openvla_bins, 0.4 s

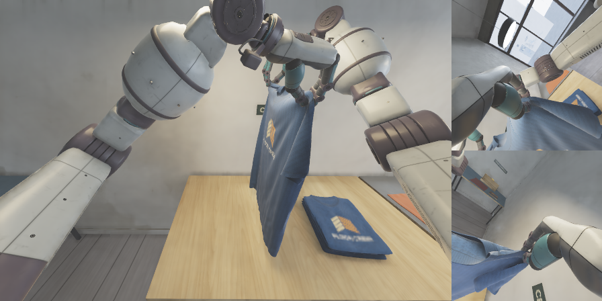R 204 -304 673, -19 67 71, -92 -37 11, 0, tips 21 53 151, 31 68 155, 6 67 152. L 203 -128 377, 36 52 77, -93 26 25, 0, tips 22 -53 151, 30 -71 155, 5 -66 153. Base. Head 0 28. Camera 770, 0 -88 -47

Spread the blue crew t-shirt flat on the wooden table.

167 130 129 130 133 127 0 128 128 128 128 128 128 128 128 128 166 130 128 126 121 133 0 128 128 128 128 128 128 128 128 128 128 128 128 128 128
